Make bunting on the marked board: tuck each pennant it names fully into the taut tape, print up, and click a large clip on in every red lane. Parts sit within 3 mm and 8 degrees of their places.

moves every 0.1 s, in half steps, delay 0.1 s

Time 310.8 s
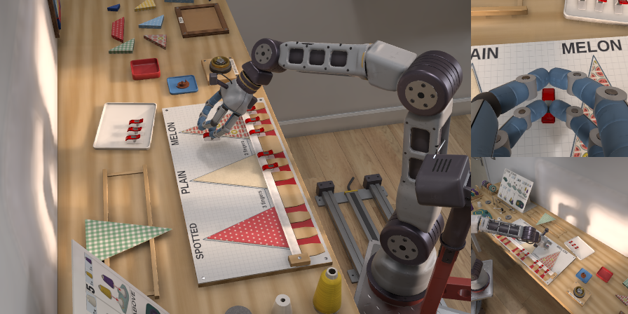C541 R489745557438578491484499599000t518494646i518506646m482507647r482490648e605681511

R594500438498496499500
R595500437
R595500437501496498500
R594500438
R594500438498498499500
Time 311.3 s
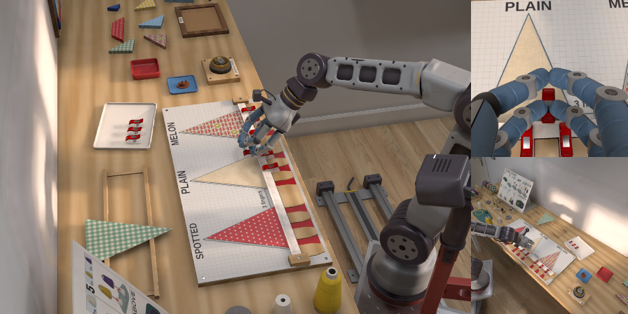C541 R514745540438578489481499598000t518494646i518506646m482507647r482490648e630683494

R590506441498498499500t500502499
R581514446
R559518460
R536516475i500497499
R516512490
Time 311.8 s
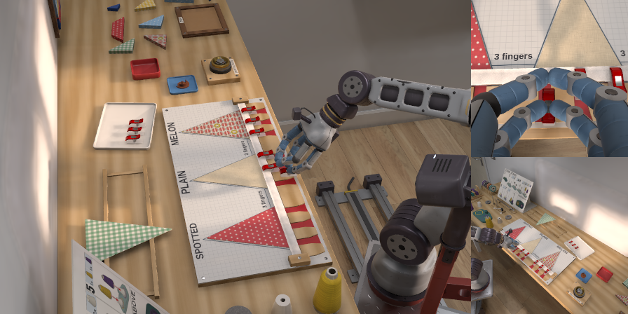C541 R532748528438578488480499598000t518493646i518506646m482507647r482490648e647690482

R505504498
hold
hold
R512510503
R523520507500498500500
R522522506
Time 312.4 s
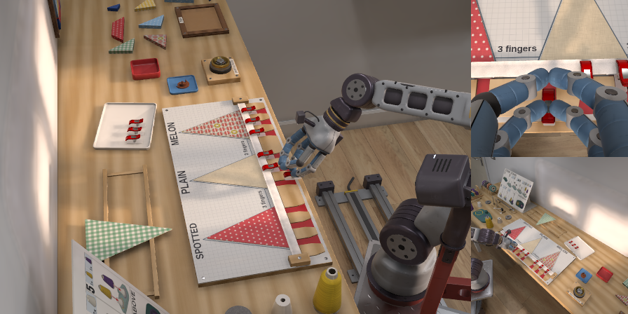C541 R534750528439578488480499598000t518493646i518507646m482507647r482490648e649692480

R513518504
R500512500i500496498
R486506498
R469506494
R460504492
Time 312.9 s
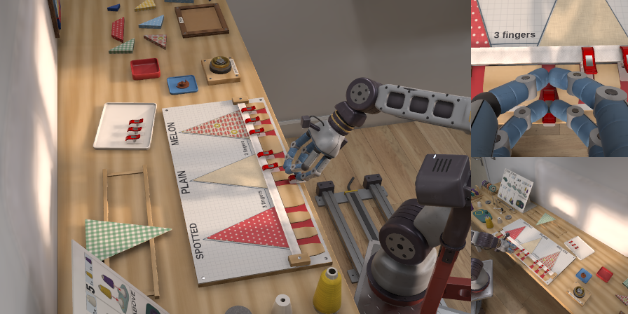C541 R536753528439578487479499598000t518493646i518506646m482508647r482490647e648691480

R456504490
R458504491
R466504493
R476502495
hold
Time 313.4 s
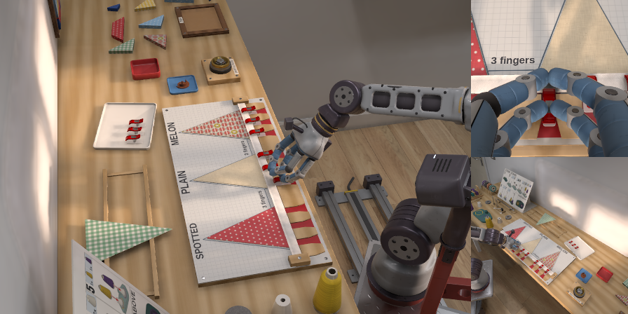C541 R527753527439578487479499598000t518493646i518506646m482508647r482490647e645688488

R495504497
hold
hold
hold
R504502502
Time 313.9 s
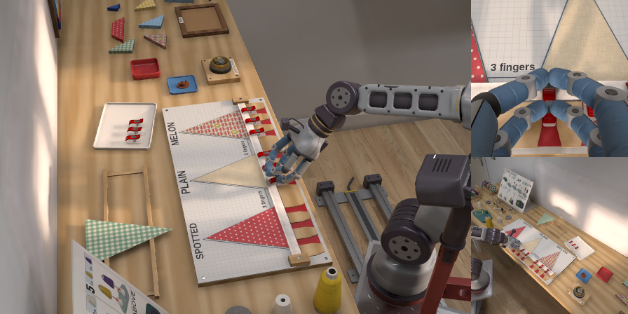C541 R525753526439578487479499598000t518493646i518506646m482508647r482490647e645688489

R508502502
R513502502
R517500501
R516496503
R513490504
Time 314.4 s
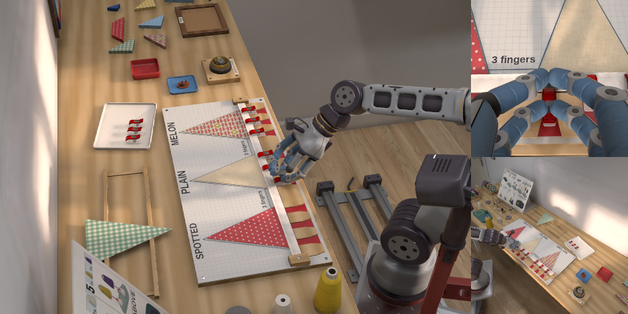C541 R528753527439578487479499598000t518493646i518506646m482508647r482490648e646689486

R512486503
R513486502i500497499
R513492502
R510494503
hold
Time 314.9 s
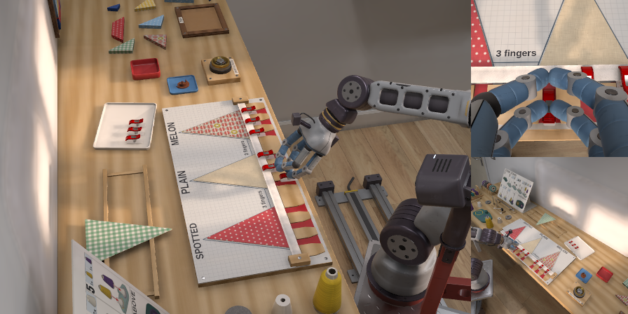C541 R532750528439578487479499598000t518493646i518506646m482508647r482490648e648691482

hold
hold
hold
R519506502
R535512506
R531516506
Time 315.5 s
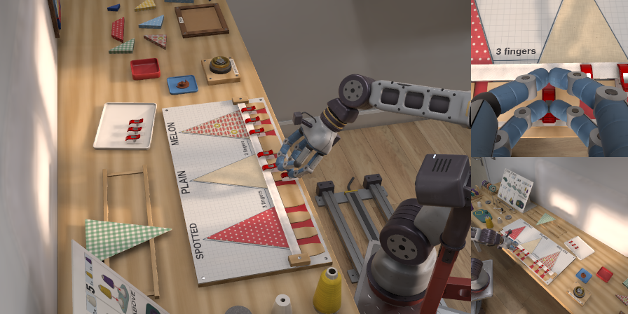C541 R533750528439578487479499598000t518493646i518507646m482508647r482490648e648691481

R516518503
R500512500
R486504498
R472504493
R461502493
